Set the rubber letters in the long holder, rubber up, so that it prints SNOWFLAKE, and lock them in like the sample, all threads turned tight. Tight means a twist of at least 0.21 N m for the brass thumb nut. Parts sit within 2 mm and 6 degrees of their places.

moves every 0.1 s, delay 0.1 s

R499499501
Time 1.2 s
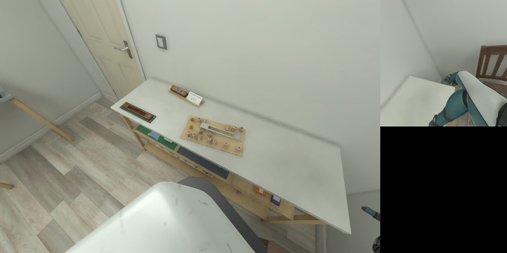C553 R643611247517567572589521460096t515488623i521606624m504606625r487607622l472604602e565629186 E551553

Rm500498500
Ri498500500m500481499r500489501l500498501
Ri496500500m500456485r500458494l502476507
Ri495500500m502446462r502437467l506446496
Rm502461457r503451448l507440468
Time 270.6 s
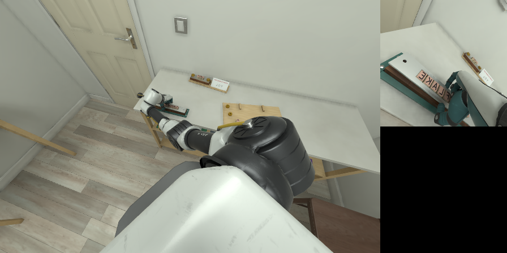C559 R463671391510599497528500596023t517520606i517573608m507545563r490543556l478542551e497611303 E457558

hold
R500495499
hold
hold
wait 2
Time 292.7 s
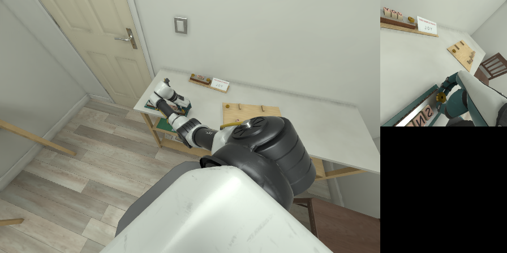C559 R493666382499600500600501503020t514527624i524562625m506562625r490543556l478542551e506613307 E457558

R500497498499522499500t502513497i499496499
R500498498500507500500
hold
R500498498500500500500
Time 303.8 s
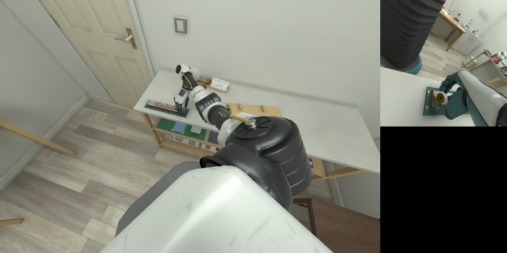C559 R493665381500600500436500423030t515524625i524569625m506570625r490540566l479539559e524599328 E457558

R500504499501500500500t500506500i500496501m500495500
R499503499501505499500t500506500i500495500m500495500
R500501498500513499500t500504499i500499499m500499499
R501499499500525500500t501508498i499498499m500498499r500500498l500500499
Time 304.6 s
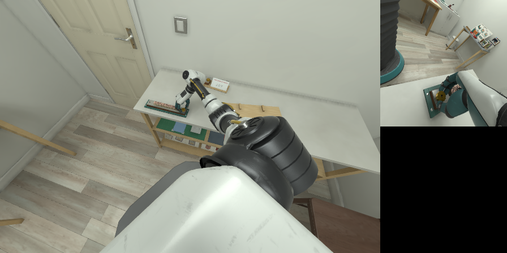C559 R493666382501600500407501464020t513530624i524566625m506565625r490540563l479539557e538608321 E457558

R500497498500552501500m500493498r500500497l500500498
R499497498501551501500i498491498r500500497l500500498
R499498498501551501500l500500498
R499498498501551501500r500501497l500501498
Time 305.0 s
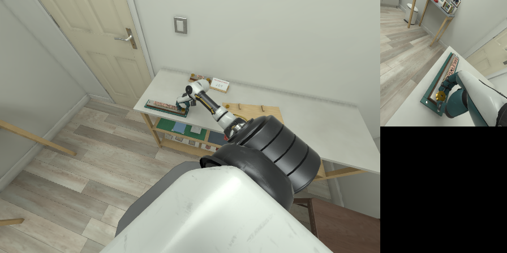C559 R493666381501600499405501531019t513530624i524565625m506564625r490540559l479540554e554615309 E457558

R499498498501552500500
R499498498501554499500
R499498499501556499500t505513497i499492498m500495498r500501499l500501499
R499498499501558499500
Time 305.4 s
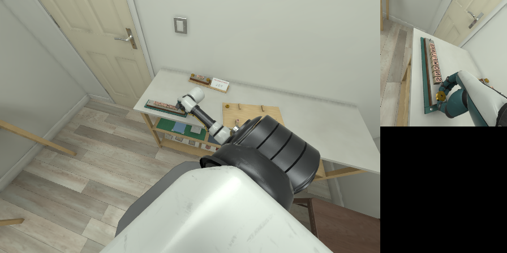C559 R493667381500600499456501590019t514530624i524566625m506564625r490541557l478541552e548625293 E457558

R498498499501560499500
R498498499501562499500r499501499
R498498500500563499500t503512497i498492498m500496499l500500499
R499498500500563499500t503511497i498493498r500502499
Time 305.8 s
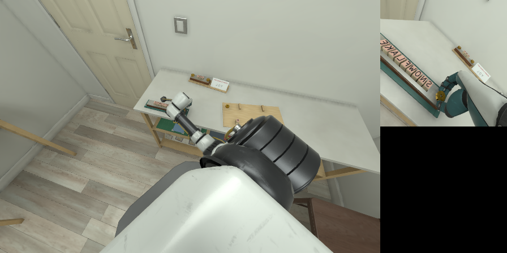C559 R493667382499600499535501594020t515530624i524566626m506563625r490542556l478542551e527627290 E457558

R499498500500563499500m500497499
R499498500500563498500t503510497r500501500
R499498500500563498500i499494498
R500498499500560499500t503512497
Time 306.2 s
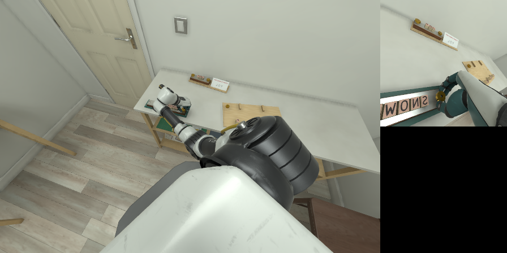C559 R493667382499600500589501546020t515529624i523565625m506563625r490543556l478542551e513622298 E457558

R500498499500555499500t503514496i499493498
R500497499499547499500t503515496i499492498m500496498
R501497499499528499500
Rt504515496m500495498
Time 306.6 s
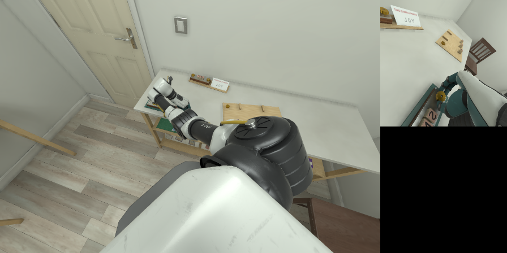C559 R493667382500600500597500477020t514529624i524565625m506563624r490543556l478542551e500604315 E457558

R502497498500502500500
hold
hold
R501496499500493500500t504514496m500496499
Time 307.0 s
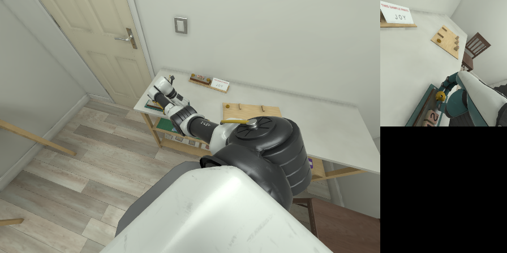C559 R493667381500600500597500476019t514529624i524565625m506563624r490543556l478542551e500604315 E457558

R500494499500484500500t502506498i500497499m500498499
R500492499500468499500t500499500i500501500m500501500
R500491499500454499500t499498500i500502500m500503500
R500493498500444500500t499496500i500503500m500504500
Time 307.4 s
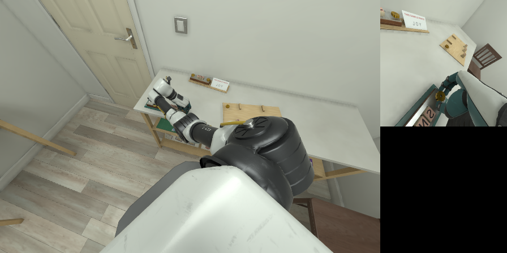C559 R493665381500600500600500503023t515528624i524567625m506564625r490543556l478542551e503609310 E457558

R501496498500440500500i500502500
R501498498500439500500m500503500r500500503l500499501
R500498499500438500500i500501500r500498506l501498505
R500498500501438500500m501502501r500496505l501499504
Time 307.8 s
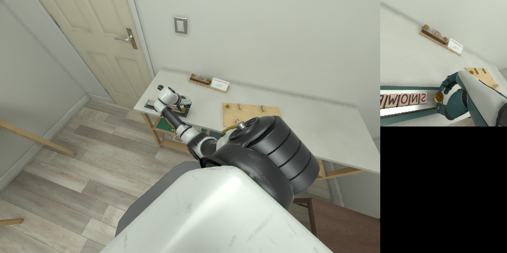C559 R493664382500600499567501574028t514525624i524569625m506568625r490543558l478541551e516623296 E457558

R500499500501438500500r500498505l501499506
R500499499501438500500r500501503
R499498499500438501500t501500500r500501503l500499504
R499498499500440501500r500500502l500500502
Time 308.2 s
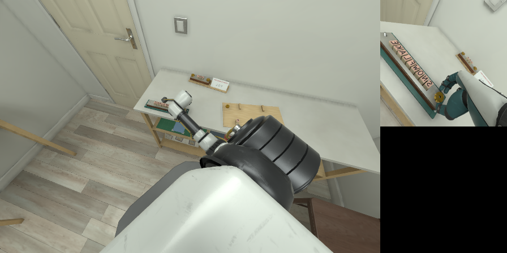C559 R493664382501600500490500600030t514524624i524570625m507570625r490541564l479539558e536627290 E457558

R499499499499443501500
R499499499499444501500r500499501
R499499500499446501500
R499498501499448501500
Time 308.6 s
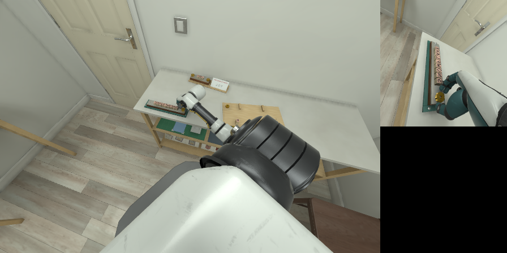C559 R492664381502600501424501565030t515524624i524570625m507570625r490540566l479539560e554621298 E457558

R499498500499448501500
R500498500499448501500
R500498500498447501500
R499498500498446500500
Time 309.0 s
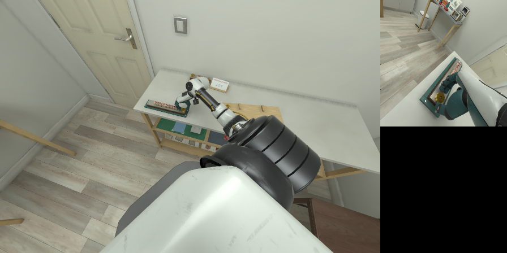C559 R493665381501600501400501500030t515524624i524570625m507570625r490540566l479539560e554614311 E457558

R498498499498449500500
R498498498499454500500
R499499498499459500500
R499499497499467500500
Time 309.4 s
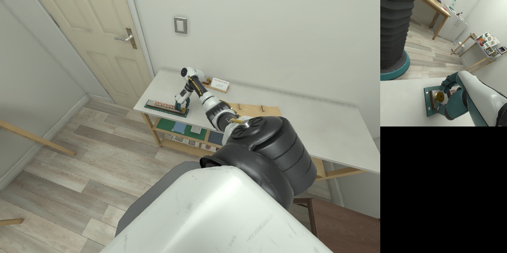C559 R493665382500600502420501440030t515524624i524570625m507570625r490540566l479539560e535606323 E457558

R499497496498480500500
hold
hold
hold
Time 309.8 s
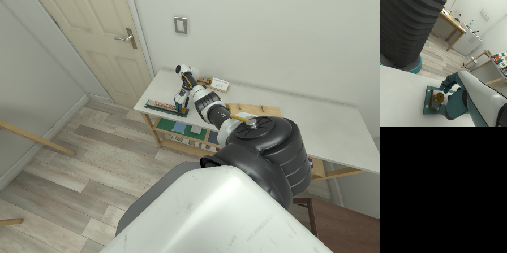C559 R493665382500600500437500422030t515524624i524570625m507570625r490540566l479539560e523598328 E457558

hold
hold
R500501498t500504500i500495500m500495500
R500504498500501500500
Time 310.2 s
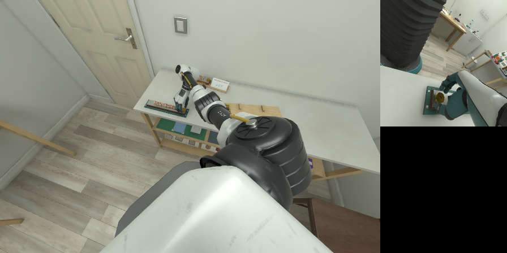C559 R493665382500600500437500422028t515525624i524569625m507568626r490540566l479539560e522598328 E457558

R500503498500506500500t500504500i500495500m500495500
R500500498501513500500t500502499i500500499m500499499
R501499498501525500500t501508498i499498499m499498498r500500498l500500498
R501498498501536500500t501513496i499495498m499495497r500500497l501500497
